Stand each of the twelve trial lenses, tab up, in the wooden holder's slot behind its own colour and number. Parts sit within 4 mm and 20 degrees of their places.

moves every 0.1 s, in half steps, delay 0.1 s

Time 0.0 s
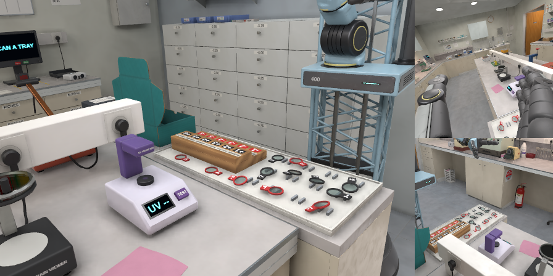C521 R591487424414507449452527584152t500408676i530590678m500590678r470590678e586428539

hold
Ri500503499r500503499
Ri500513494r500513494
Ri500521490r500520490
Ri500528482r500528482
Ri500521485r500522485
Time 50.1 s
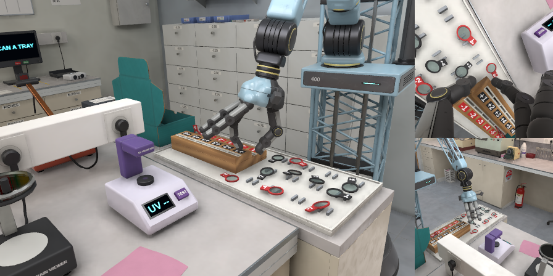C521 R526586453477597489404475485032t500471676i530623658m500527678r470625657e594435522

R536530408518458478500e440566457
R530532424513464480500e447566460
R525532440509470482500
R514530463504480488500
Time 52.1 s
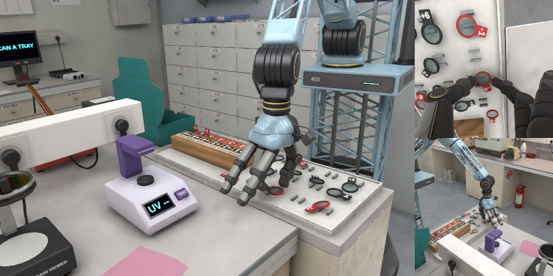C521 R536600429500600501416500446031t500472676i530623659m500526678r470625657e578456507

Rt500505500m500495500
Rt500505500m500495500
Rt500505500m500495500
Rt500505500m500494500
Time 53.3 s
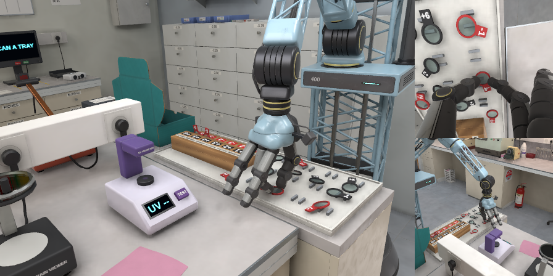C521 R536600429500600500416500446014t500481676i530611668m500518678r470615664e578456507

Ri500498501r500492505
Ri500498501r500492505
Ri500494503r500492505
Ri500494504r500492505
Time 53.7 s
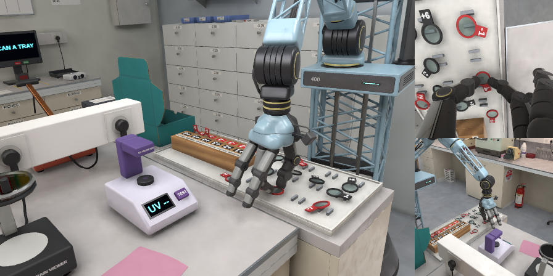C521 R536600429500600500416500446014t500481676i530608670m500518678r470606670e578456507

Ri500494504r500492505
Ri500494503r500493504
R502496501t500508497i500498501m500486495
R502488501t500507497m500487495
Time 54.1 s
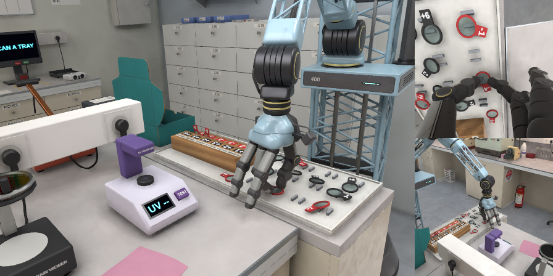C521 R537600429500600501416500446014t500481676i530600675m500518678r470598675e578456507

R496478505498494499500t500507498i500499500m500488496
R490474515500482500500t500506498m500489496r500499500
R482474529500464500500m500490496
R477476538500446500500t500506498i500497501r500499500
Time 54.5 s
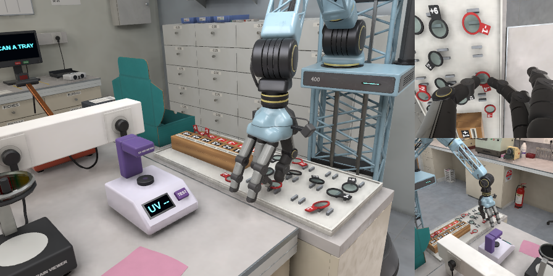C521 R535595432500600500423500436014t500480676i530599675m500518678r470596676e577453511

R471478546500434500500i500497501m500491497
R471480549500428500500i500498501
R471482549500428500500r500501499
R471486549500428500500t500505498i500502499r500502499
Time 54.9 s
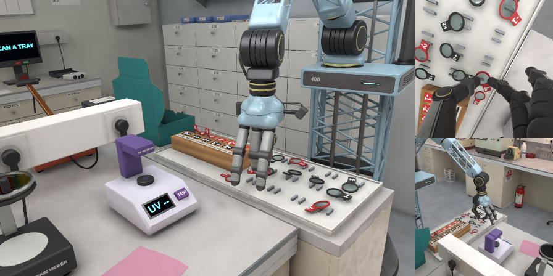C521 R529591442500600500464500407014t500480676i530596676m500518678r470596676e570449522

R468488549500428500500
R470490550500428500500i500502499r500502499
R471490549500428500500r500502499
R472492547500428500500
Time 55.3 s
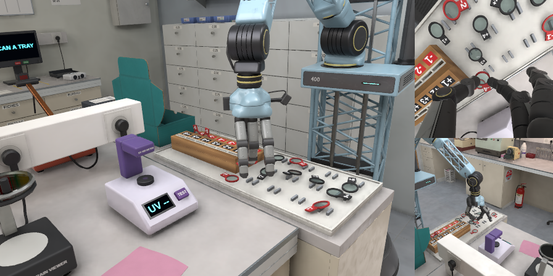C521 R523589451500600500509500400014t500480676i530598675m500517678r470598675e564447530

R471494546500430500500
R473496543500434500500
R478498536500442500500
R483500527500452500500
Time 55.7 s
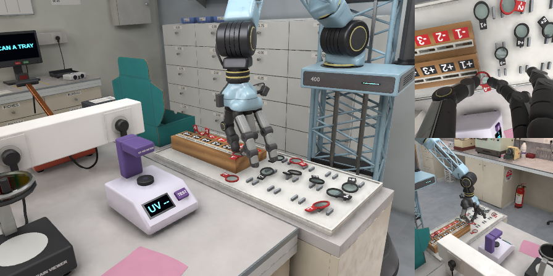C521 R517587461500600500560499420014t500480676i530599675m500517678r470599674e556447543

R487502520502464501500i500501499
R492504514502478501500
R497504507500488500500
hold
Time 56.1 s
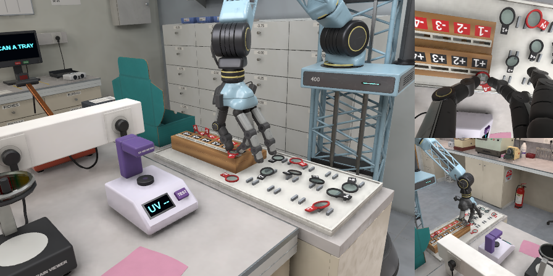C521 R516588464500600500573500432014t500480676i530599674m500517678r470599674e554447546

hold
R500500500
hold
hold
R501504498499500502500
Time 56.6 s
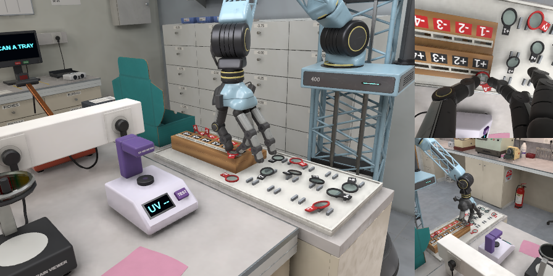C521 R515588464500600500574500433014t500480676i530599674m500517678r470599674e553448547

R505508497500500503500e497502497
R505510497e495504496
R501508498i500501500m500492497r500501499e497504497
Rt500503499i500507497m500495498r500508496
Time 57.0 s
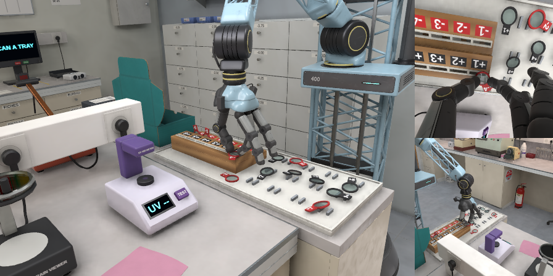C521 R516590464499600500574501433014t500480676i530599674m500517678r470599674e553448546

Rt500498499i500515491m500502499r500516491
Rt500494500i500516490m500506500r500521486
Rt500494500i500516489m500507500r500517488
Ri500513490r500512490
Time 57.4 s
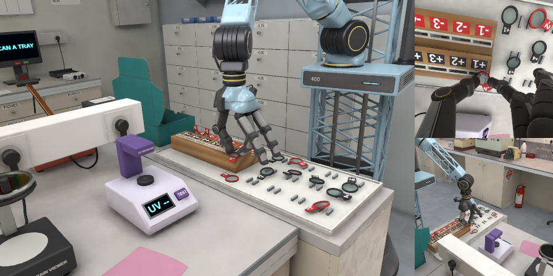C521 R516590464499600500574501433016t500479676i530612667m500519678r470613667e553448546

hold
hold
Ri500502498r500504496
R500492500r500505496
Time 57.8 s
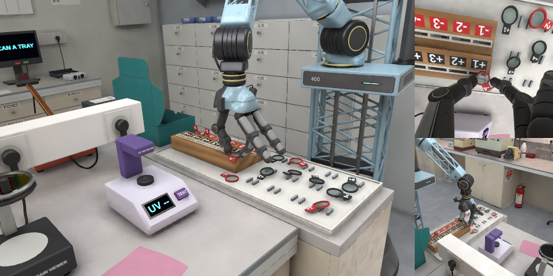C521 R516590464499600500574501433027t500474676i530623659m500524678r470621660e553448546

R500486500500502500500
R501482498503516500500
R500482497508532499500i500503497r500501499
R498484493514550498500
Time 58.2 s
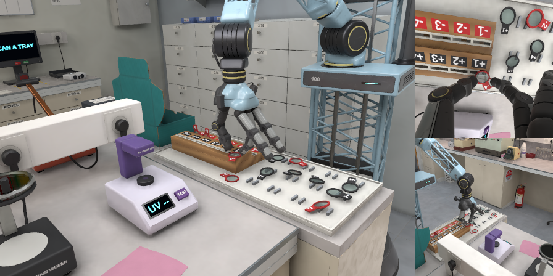C521 R516588464499600501571501430027t500474676i530622659m500524678r470625657e554447546

R495486491518564499500
R496490489522572502500
R497492487523572503500
R497494487522572508500
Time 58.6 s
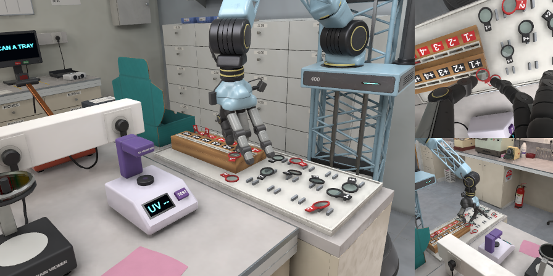C521 R515585463502599512535511407027t500474676i530622659m500524678r470625656e558448536

R496498489522572510500
R496500489524570514500
R496500486526570516500
R496502486525568517500e512540440
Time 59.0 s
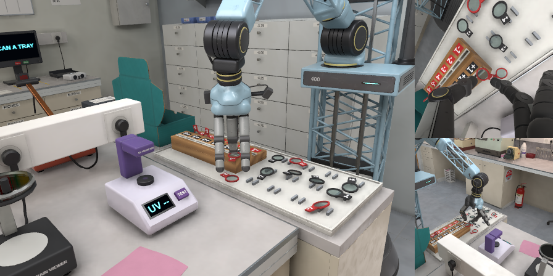C521 R514584460506596528477529407027t500474676i530622659m500524678r470625656e564456520

R496504489525568520500e511542445
R496506489525568523500
R497506487527566524500
R496508486529564528500
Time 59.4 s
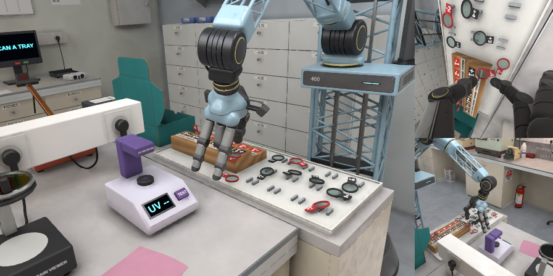C521 R514584458509591540436536432027t500474676i530622659m500524678r470625656e565462511

R496510489529562531500
R496512489528562533500
R496514489528560535500
R495516491528556535500
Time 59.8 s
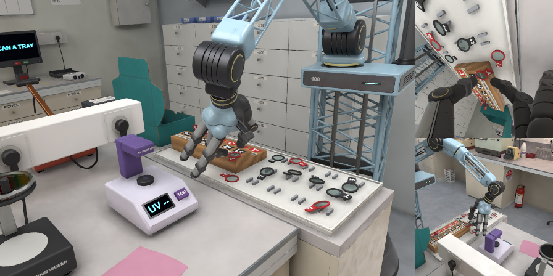C521 R513586456512583555405526482027t500474676i530622659m500524678r470625656e570478497

R496518492526550534500
R497518495523542529500
R498518496518532525500
R498518499512522517500
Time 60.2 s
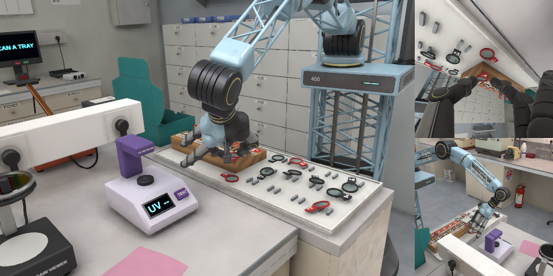C521 R512589454515575564402503519027t500474676i530622659m500524678r470625656e571491489

R500516500507512508500
R499510502503504503500
R499504502
hold
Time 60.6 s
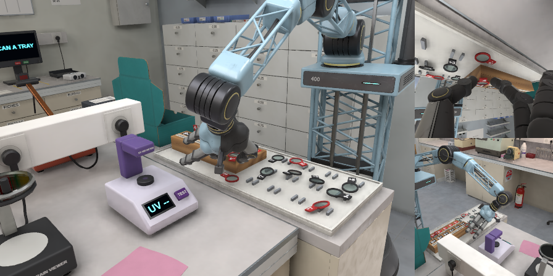C521 R512592454516573567404496527027t500474676i530622659m500524678r470625656e571494488

hold
R500500500
hold
hold
R504500501500490500500
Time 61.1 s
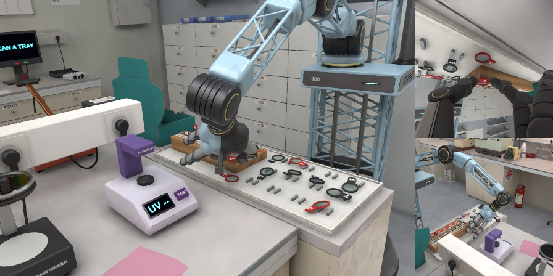C521 R512592454515573567404496526027t500474676i530622659m500524678r470625656e571494488

R509502502500480500500
R516502503499474502500
R513502503499474502500
R509504502500482500500
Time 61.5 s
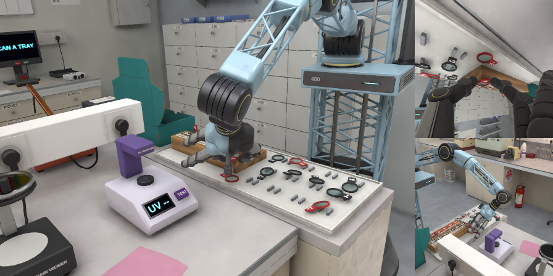C521 R514593454507573568401496515027t500474676i530622659m500524678r470625656e575490487

R503504500
R500504500
Rt500502500i500502498m500498500
Rt500505500m500495500
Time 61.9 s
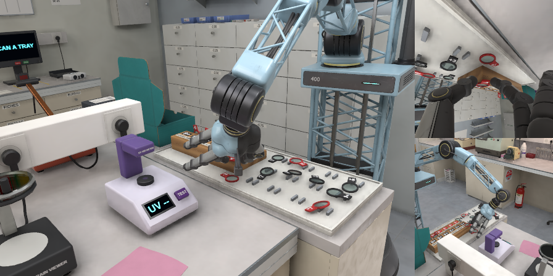C521 R515593455502573568400496507027t500474676i530622659m500524678r470625656e578488486

Rm500495500
Rt500505500i500503497m500495500
Rt500505500m500495500
Rt500505500m500495500
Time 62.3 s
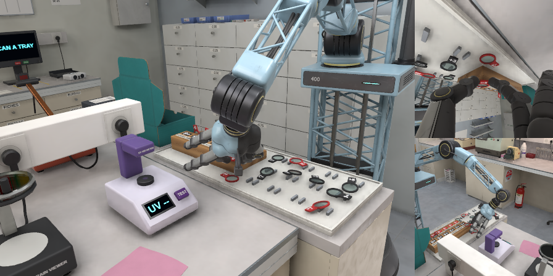C521 R515593454502573568400496507018t500478676i530621660m500520678r470625656e578487486

Rt500501500m500498500
Rt500503498i500503497m500494497r500498502
Rt500506497i500499501m500490495r500494505
Rt500508497i500495504m500488495r500493506
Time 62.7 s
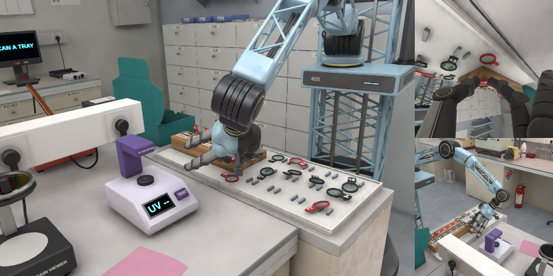C521 R515593454502573568400496507015t500480676i530621661m500518679r470625657e578487486

Ri500492506r500492506
R500492500i500492506r500492506
R500482503499500502500i500492506r500492506
R497468513488504508500i500492505r500492505
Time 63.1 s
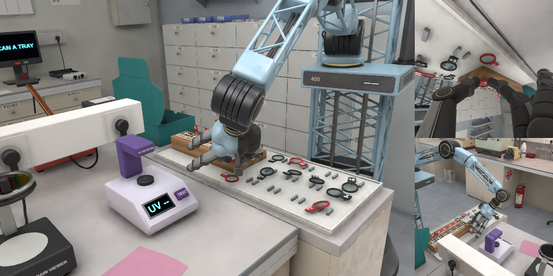C521 R515593454502573568400496507013t500481676i530613666m500517678r470616664e578487486

R497460526477506515500i500495504r500492505
R496460537469508519500i500498501r500492505e535380552
R495470545465510521500i500497502r500492505e552384550
R494476546461510523500i500497501r500492505e565392547
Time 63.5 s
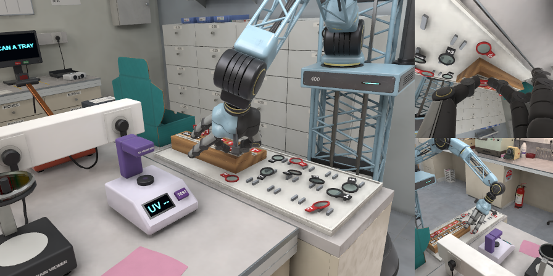C521 R514586460496583555402487513013t500481676i530607671m500517678r470606671e585465495

R493476553457512525500i500497502r500493504e574396549
R492476561455514528500e570396559
R489478565453516529500i500496502e556400574
R490484567452514528500i500499500e542410582
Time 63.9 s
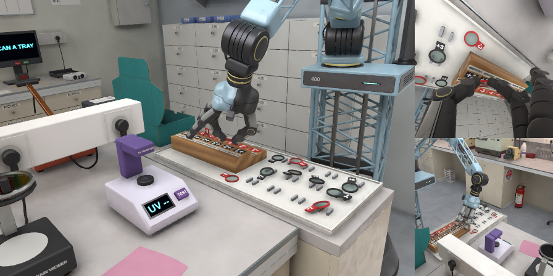C521 R513583469486593533406476526013t500481676i530604672m500517678r470599675e596449503

R490488569452514528500e533422583
R492490568453516529500i500498500r500499500e526434580
R491494565455516528500i500496502e516448572
R493496563456514526500
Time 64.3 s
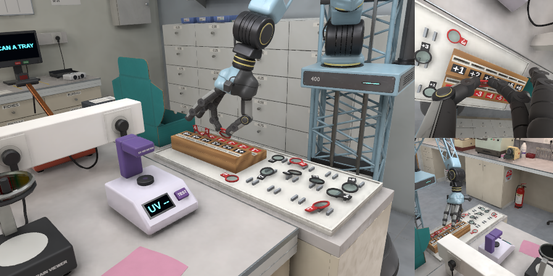C521 R510580484465594500417470547013t500481676i530601674m500517678r470597676e604429524

R491500562459514526500i500495502r500498501
R491502559460514524500
R492506558462512526500
R492510555463512524500
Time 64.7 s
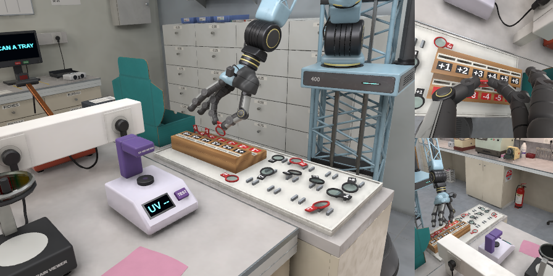C521 R509580495450584480427472562013t500481676i530596676m500517678r470596676e601425534

R495514547462510521500
R496518533472506516500e444522499
R497520520481504511500e458524485
R499514507
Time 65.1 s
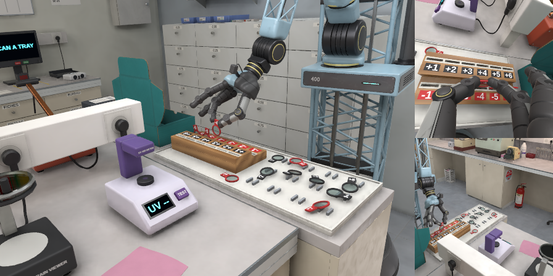C521 R507583505436568464436478574013t500481676i530595676m500517678r470595676e589428538

R499508504
hold
hold
hold
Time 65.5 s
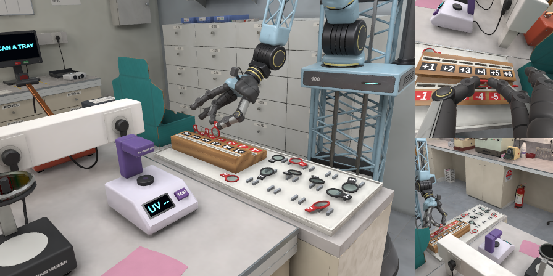C521 R507584506435566463437479575013t500481676i530595676m500517678r470595676e587429537

R501512498
R504522498502500501500
R503524497
R501518498
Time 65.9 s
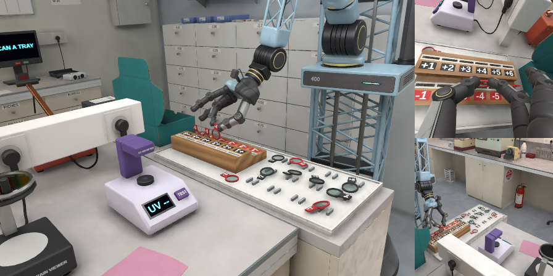C521 R507587505435566463437479574013t500481676i530595676m500517678r470595676e586430535

hold
hold
R500500500
hold
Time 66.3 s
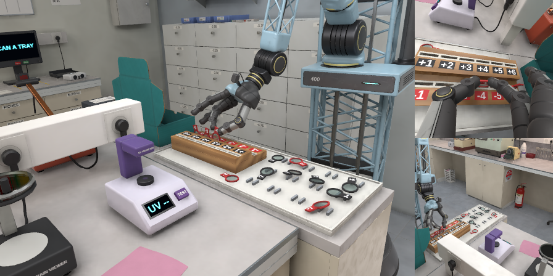C521 R507589505435566464437479574013t500481676i530595676m500517678r470595676e584432533

R500502500
R500508500
R500514500
R500516500
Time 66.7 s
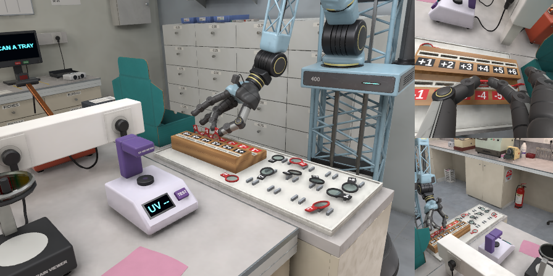C521 R507590505435566463437479574013t500481676i530595676m500517678r470595676e584433533

R500512500t500506498m500492498
Rt500502499m500497499
R499502502t500499500m500500499
Rm500500499
